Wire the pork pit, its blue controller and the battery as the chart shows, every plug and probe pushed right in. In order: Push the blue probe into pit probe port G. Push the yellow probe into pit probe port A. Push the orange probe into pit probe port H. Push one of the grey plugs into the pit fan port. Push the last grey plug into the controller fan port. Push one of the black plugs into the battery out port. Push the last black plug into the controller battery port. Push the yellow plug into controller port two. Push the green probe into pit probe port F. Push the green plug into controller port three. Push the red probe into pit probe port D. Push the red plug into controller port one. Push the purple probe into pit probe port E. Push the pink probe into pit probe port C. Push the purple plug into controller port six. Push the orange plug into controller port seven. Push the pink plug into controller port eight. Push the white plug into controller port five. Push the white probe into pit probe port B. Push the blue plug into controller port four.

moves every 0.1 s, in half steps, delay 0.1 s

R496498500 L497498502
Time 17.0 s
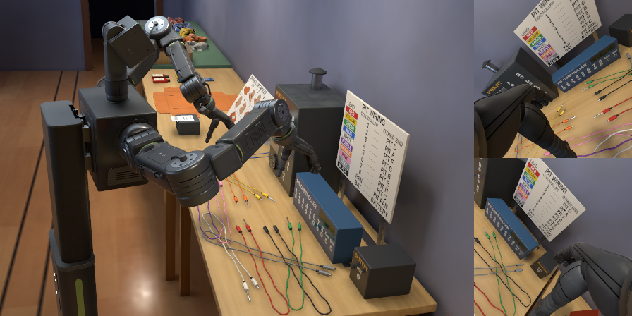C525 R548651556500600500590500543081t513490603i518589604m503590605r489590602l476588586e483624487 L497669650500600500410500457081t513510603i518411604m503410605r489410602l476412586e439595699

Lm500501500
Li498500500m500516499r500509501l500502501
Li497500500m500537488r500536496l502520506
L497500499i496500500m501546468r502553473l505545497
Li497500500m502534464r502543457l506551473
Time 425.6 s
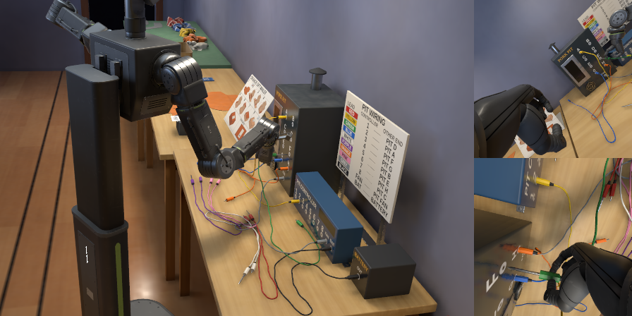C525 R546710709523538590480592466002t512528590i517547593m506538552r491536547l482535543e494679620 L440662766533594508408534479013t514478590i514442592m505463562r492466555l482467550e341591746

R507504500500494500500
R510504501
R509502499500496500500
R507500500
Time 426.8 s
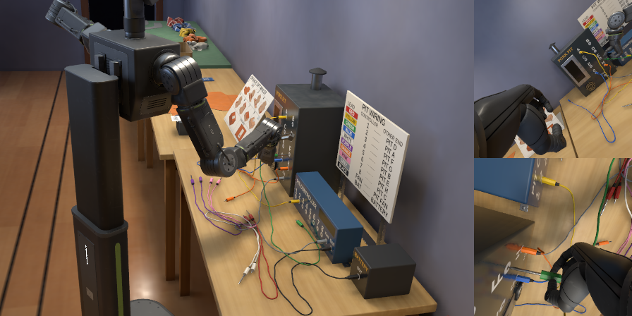C525 R547710710520539590481592465001t511529590i516547592m506538552r491536547l482535543e496679621 L439662766533594508408534479013t514478590i514442592m505463562r492466555l482467550e341591747

R496498498
R492498495
R488498496
R487498494t505513494i503487492
Rt504509496i501491495
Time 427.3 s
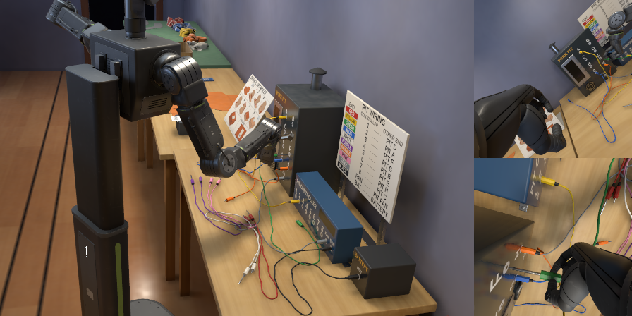C525 R546710709520539590481592465001t511528590i516547592m506538552r491536547l482535543e495679620 L440663766533594507408534479013t514478590i514442592m505463562r492466555l482467550e341591746

Ri502491495
hold
Rt503509496
hold
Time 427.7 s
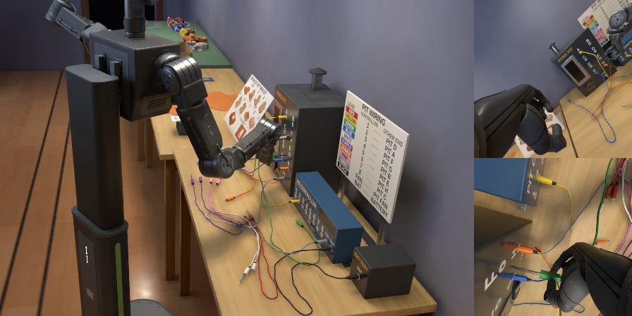C525 R545710709520539590481592465002t512528590i517547593m506538552r491536547l482535543e495679620 L440662766533594508408534479013t514478590i514442592m505463562r492466555l482467550e341591746

R501500497
R503498498
R505498497
R510496497502498499500
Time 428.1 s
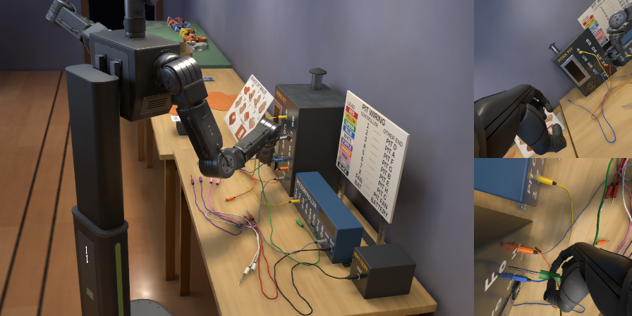C525 R546710709520539590481592465002t512528590i517547593m506538552r491536547l482535543e495679620 L440662766533594508408534479013t514478590i514442592m505463562r492466555l482467550e341591746

R511496498
R512498500
R509498499
Rt503510496i500490494
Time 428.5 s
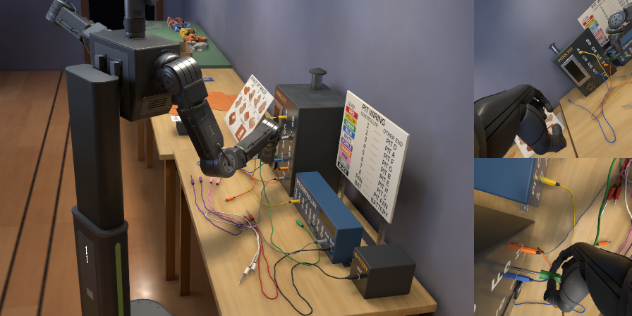C525 R547710709519538591481592465002t512528590i517547593m506538552r491536547l482535543e496679620 L439662766533594508408534479013t514478590i514442592m505463562r492466555l482467550e341591746

R506498499t504512495i501488493
Rt504513494i502487492
Rt504515493i503485491
Rt505516492i504484489
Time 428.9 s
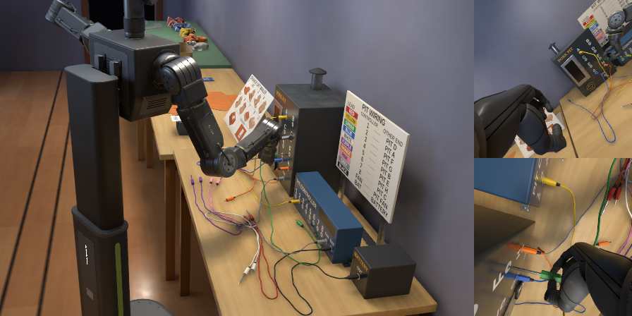C525 R547710709519538591481592465002t511528590i516547593m506538552r491536547l482535543e496679621 L439663766533594508408534479013t514478590i514442592m505463562r492466555l482467550e341591747

Rt505518491i504483488
R501498497
R498498497
R492500495
R490500495
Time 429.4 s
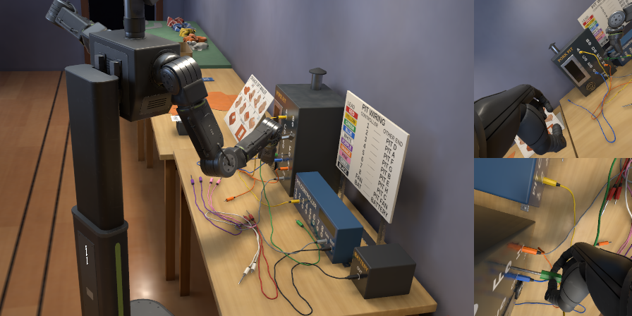C525 R547710709519538591481592465001t511529590i515547592m506538552r491536547l482535543e496679620 L440663766533594508408534479013t514478590i514442592m505463562r492466555l482467550e341591747

R487500494t505513494i503486492
Rt504508497i502491495
hold
hold
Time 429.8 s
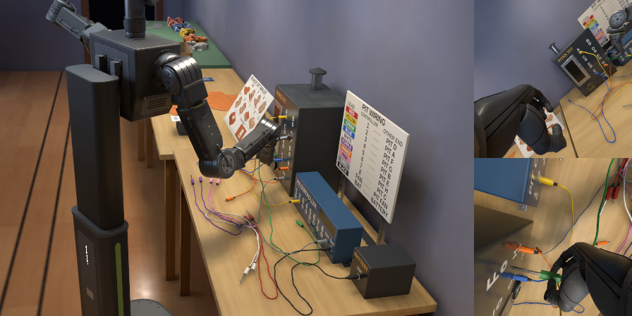C525 R546710709519538591481592465002t512528591i516547593m506538552r491536547l482535543e495679620 L440662766533594508408534479013t514478590i514442592m505463562r492466555l482467550e341591746

Rt503509496i501490494
hold
hold
R502498499501502497500
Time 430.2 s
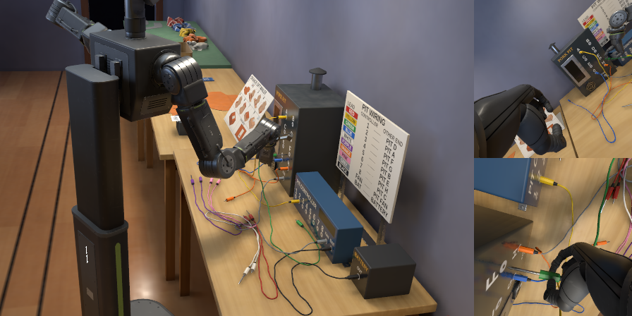C525 R546710709519538591481592465002t513528591i518547593m506538552r491536547l482535543e495679620 L440662766533594508408534479013t514478590i514442592m505463562r492466555l482467550e341591746

R504496500501504495500
R507496500
R509498499500504496500
R511498498
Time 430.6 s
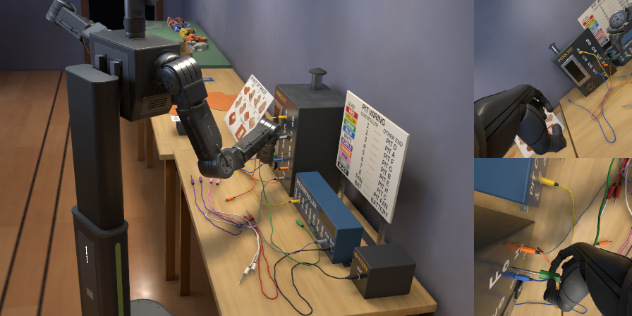C525 R547710709521537590483593466002t513528591i518547593m506538552r491536547l482535543e495679620 L440662766533594508408534479013t514478590i514442592m505463562r492466555l482467550e341591746

R509498499
R506498499
hold
hold
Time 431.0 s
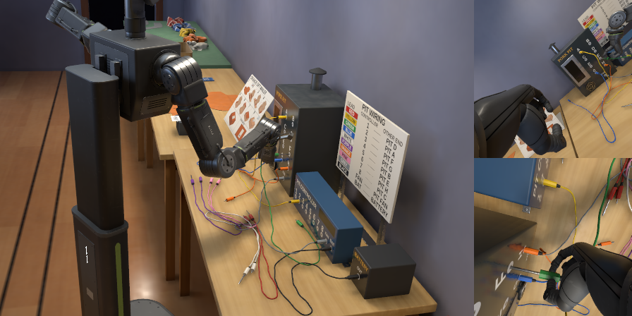C525 R548710709522537590483592466002t513528591i518547593m506538552r491536547l482535543e495679621 L440662766533594508408534479013t514478590i514442592m505463562r492466555l482467550e341591746

hold
R503500498501502497500
R507500500
R513502502500504496500
R517500501
R517500501e515494505
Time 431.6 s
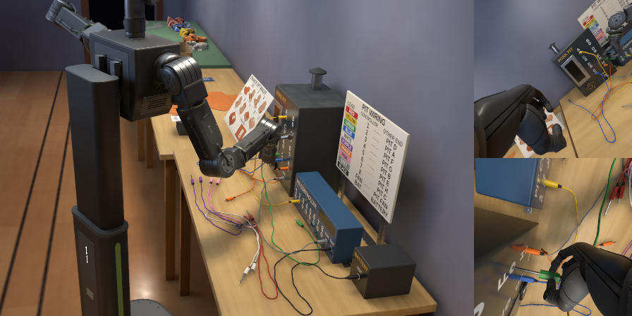C525 R549710710524537590484593466002t513528591i518547593m506538552r491536547l482535543e495679621 L440662766533594508408534479013t514478590i514442592m505463562r492466555l482467550e341591746

R516500500
hold
R506500499
R503498498t503510496
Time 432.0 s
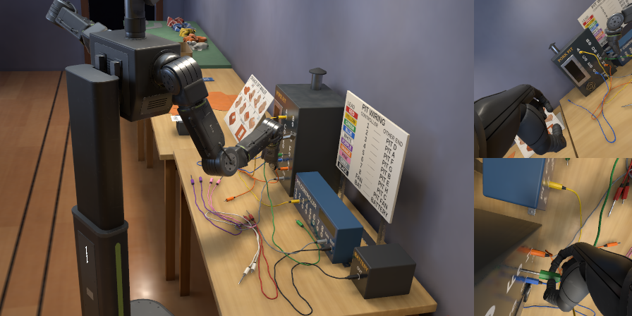C525 R552710710525537590485593466002t513528591i518547593m506538552r491536547l482535543e497678622 L439662766533594508408534479013t514478590i514442592m505463562r492466555l482467550e341591746

Rt503512495i500488493
Rt503513493i500487491
Rt504515492i502485490
Rt504513494i502487492
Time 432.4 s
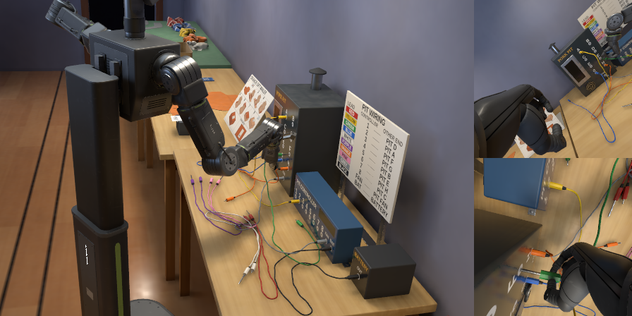C525 R552710710525537590485593466002t512528590i516547593m506538552r491536547l482535543e497678622 L440663766533594508408534479013t514478590i514442592m505463562r492466555l482467550e341591746

Rt505515493i503485491
R502500499508500502500t505517491i504483489
R506500499522500505500t505516491i503484489
R509502499536500509500t504511495i502489493
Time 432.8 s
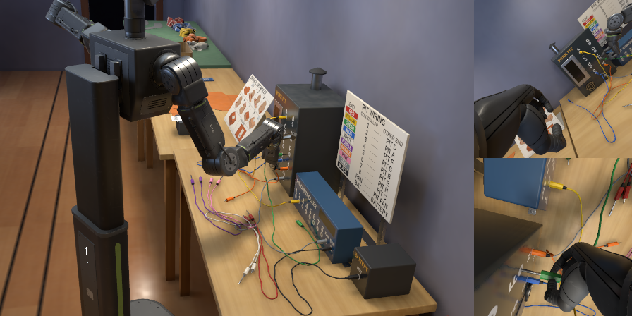C525 R552710710524534591484594470001t511528590i515547593m506538552r491536547l482535543e497678621 L439662766533594508408534479013t514478590i514442592m505463562r492466555l482467550e341591746

R512502500546500510500t504512494i502488492
R513500499548500510500t504514493i502486491
R512500500548500510500t505515492i501485490
R511500498t505517491i502484489
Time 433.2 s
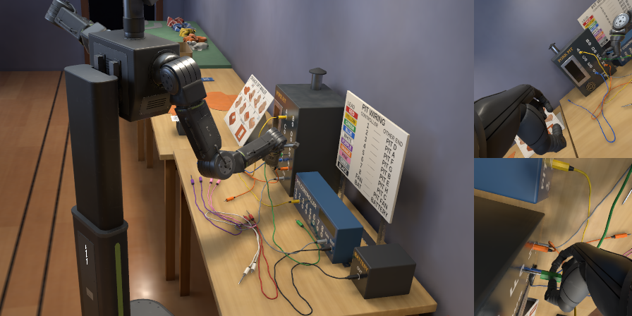C525 R553709711523511597478597494001t511529590i516547592m506538552r491536547l482535543e494680619 L439662766533594508408534479013t514478590i514442592m505463562r492466555l482467550e341591747

R509500499505502501500i503483489
R508500498478500495500
R508496498460500492500
R509498499454500490500
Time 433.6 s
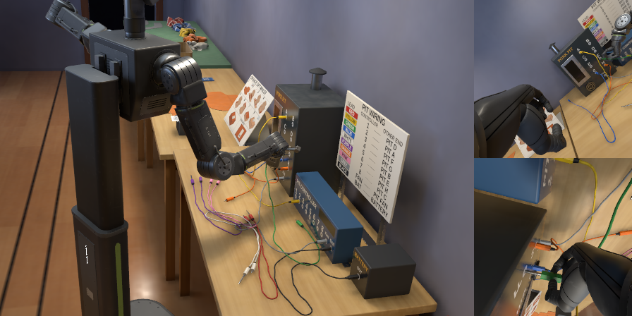C525 R554710711523515596479597490001t511529590i515547592m506538552r491536547l482535543e495679619 L439662766533594508408534479013t514478590i514442592m505463562r492466555l482467550e341591747

R509496499452500490500
R509498499452500490500
R509498499452500490500
R510498501
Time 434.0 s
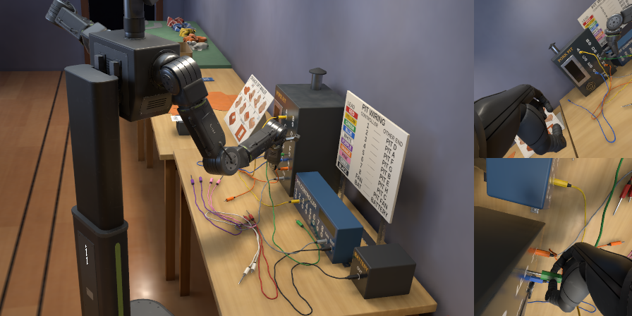C525 R554710711524539589485592464001t510529590i515547592m506538552r491536547l482535543e500677624 L439662766533594508408534479013t514478590i514442592m505463562r492466555l482467550e341591747

R510498501497502499500
R510500501522502505500
R509500499540500508500
R511500498546500510500
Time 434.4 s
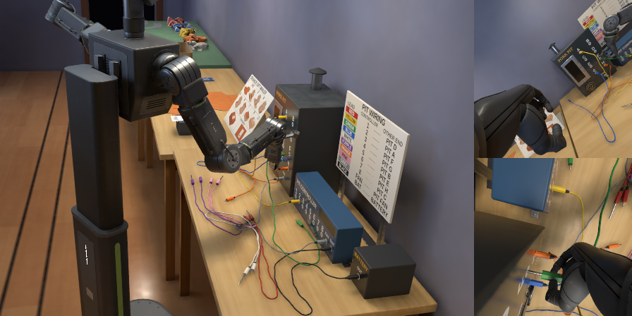C525 R555710711524535590483593468001t510529590i515547592m506538552r491536547l482535543e499677623 L439662766533594508408534479013t514478590i514442592m505463562r492466555l482467550e341591747

R512498500548500510500
R512498500548500510500
R510498501550500509500
R511500498534500505500
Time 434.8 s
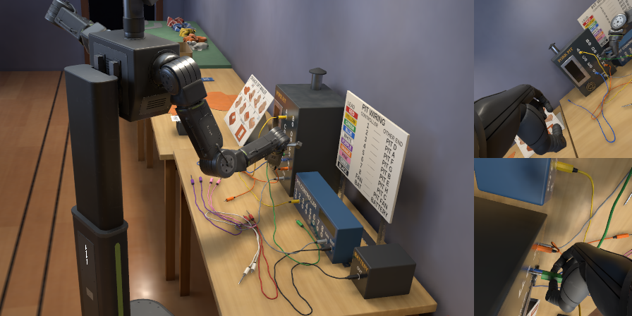C525 R555709711522512597477597494001t510529590i515547592m506538552r491536547l482535543e495679620 L439662766533594508408534479013t514478590i514442592m505463562r492466555l482467550e341591747

R511500498504500500500
R512500500485500495500
R512498500484500496500
R512498500
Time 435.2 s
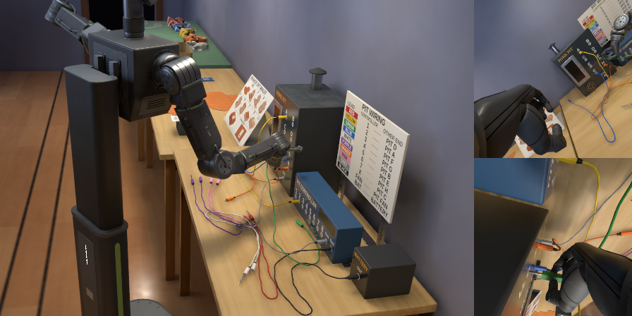C525 R555709711523512597477597493001t510529590i515547592m506538552r491536547l482535543e495679620 L439662766533594508408534479013t514478590i514442592m505463562r492466555l482467550e341591747

hold
hold
hold
R512498500492500498500
R513500502478500495500
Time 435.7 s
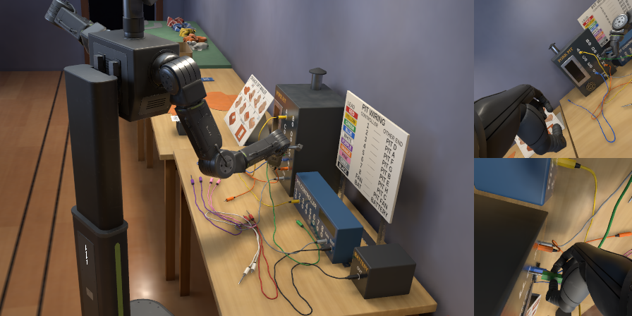C525 R555709711523514596478597491001t510529590i515547592m506538552r491536547l482535543e496679621 L439662766533594508408534479013t514478590i514442592m505463562r492466555l482467550e341591747

R513500502464500491500
R514500501456500489500
R513500499452498490500
R513502499451498488500
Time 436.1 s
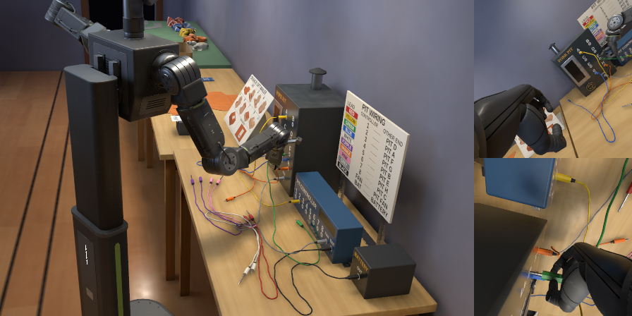C525 R556710711524533591483594470001t510529590i515547592m506538552r491536547l482535543e499677624 L439662766533594508408534479013t514478590i514442592m505463562r492466555l482467550e341592747

R512500500467500492500
R512500500497500499500
R513500502525500506500
R512502500540500508500
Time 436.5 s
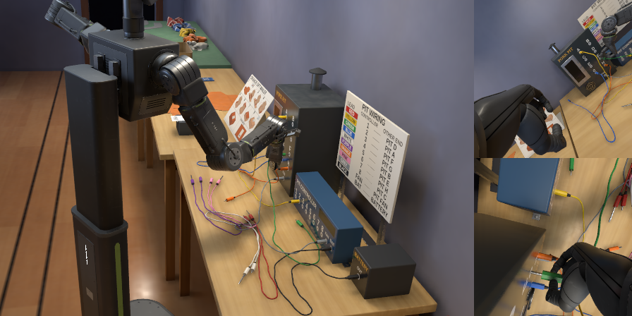C525 R556710711524540588484591463001t510529590i515547592m506538552r491536547l482535543e501676625 L439662766533594508408534479013t514478590i514442592m505463562r492466555l482467550e341592747

R512500500546500510500
R511498498548500510500
R511498498540500508500
R509498499526500505500
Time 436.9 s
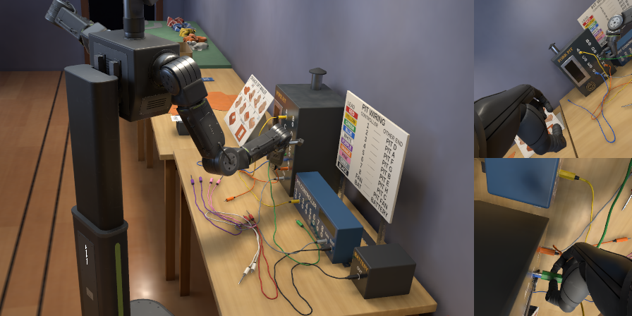C525 R557709712522518596479597486001t510529590i515547592m506538552r491536547l482535543e497678622 L439662766533594508408534479013t514478590i514442592m505463562r492466555l482467550e341591747

hold
hold
hold
hold
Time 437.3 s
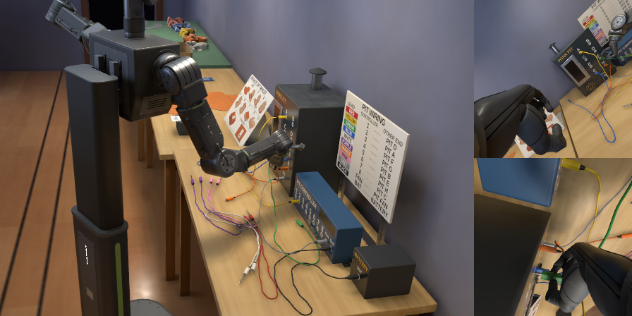C525 R557709712522514597478597491001t510529590i515547592m506538552r491536547l482535543e496679622 L439662766533594508408534479013t514478590i514442592m505463562r492466555l482467550e341591747

R508498498508500502500
R512498500524500504500
R513498499521500504500
R512498500500500500500
R512498500475500494500
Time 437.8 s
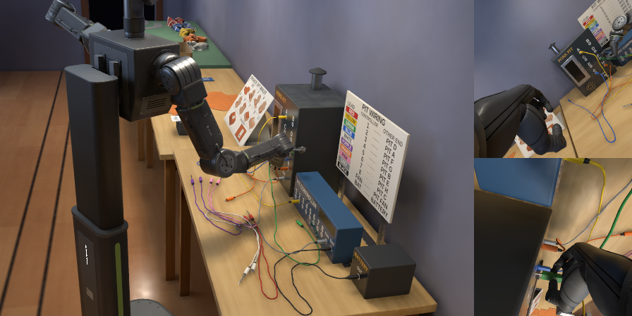C525 R558709712522506597476597500001t510529590i515547592m506538552r491536547l482535543e496679622 L439662766533594508408534479013t514478590i514442592m505463562r492466555l482467550e341591747

R512498500460500489500
R512498500453500489500
R514498501453500489500
R514498501452500490500
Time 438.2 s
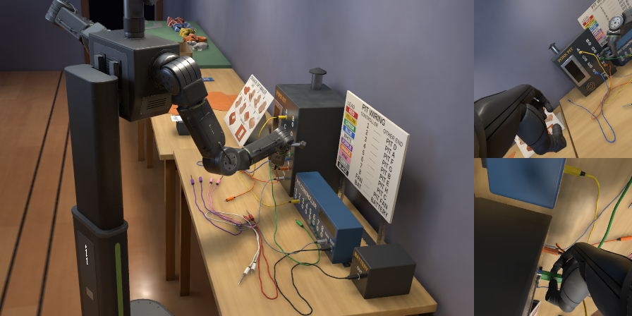C525 R558710712522525594481596480001t510529590i515547592m506538552r491536547l482535543e500677624 L439662766533594508408534479013t514478590i514442592m505463562r492466555l482467550e341591747

R513500499452500490500
R513498499
R513500499496500498500
R513500499524500504500
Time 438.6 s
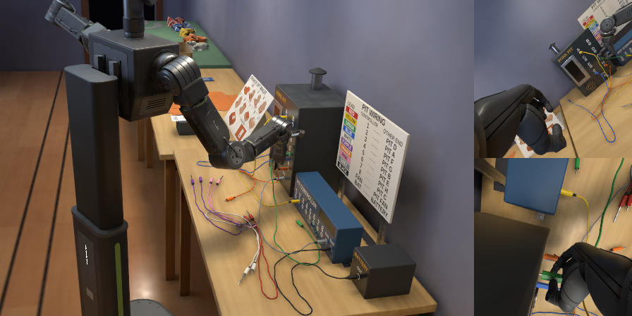C525 R559710712524544586485590458001t510529590i515547592m506538552r491536547l482535543e503674628 L439662766533594508408534479013t514478590i514442592m505463562r492466555l482467550e341592747

R513500499540500508500
R513498499538500509500
R511498498526500505500
hold
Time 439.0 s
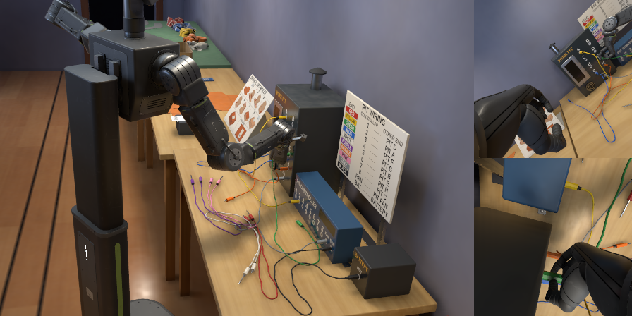C525 R560710712522529593481595475001t510529590i515547592m506538552r491536547l482535543e501676625 L439662766533594508408534479013t514478590i514442592m505463562r492466555l482467550e341591747

hold
hold
hold
R509498499503500501500
R512498500515500502500
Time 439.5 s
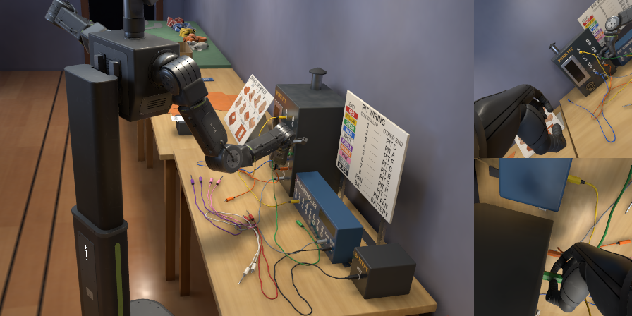C525 R560710712522526594481596478001t510529590i515547592m506538552r491536547l482535543e500676625 L439662766533594508408534479013t514478590i514442592m505463562r492466555l482467550e341591747

R514496501529500506500
R514496501543500509500
R514498501543500509500
R514498501518500503500
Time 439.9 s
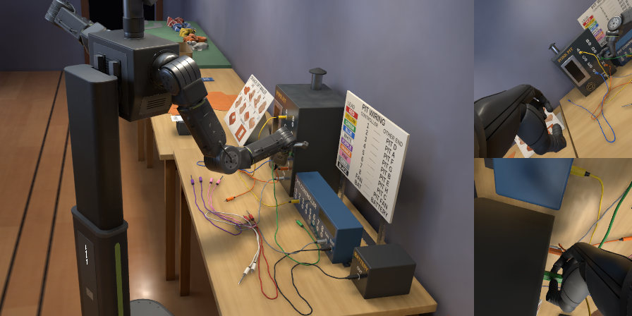C525 R560709712521512597477597493001t509529590i515547592m506538552r491536547l482535543e498678624 L439662766533594508408534479013t514478590i514442592m505463562r492466555l482467550e341591747

R516498500492500495500
R515498498482500494500
hold
R513498499495500499500
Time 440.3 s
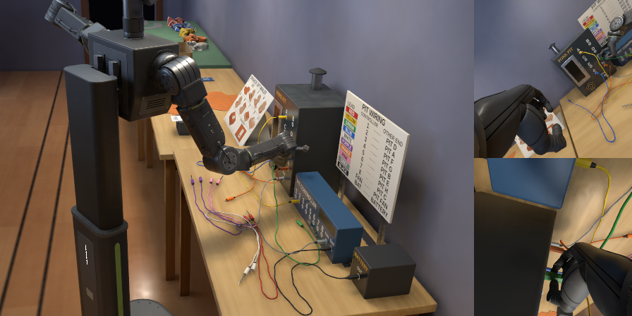C525 R561709713521512597477597493000t509529589i515547592m506538552r491536547l482535543e499677624 L439662766533594508408534479013t514478590i514442592m505463562r492466555l482467550e341592747

hold
hold
hold
R506500499t508515493i504485490m500500501
R509500499t507507497i502493495m500499504r501498502l500500501
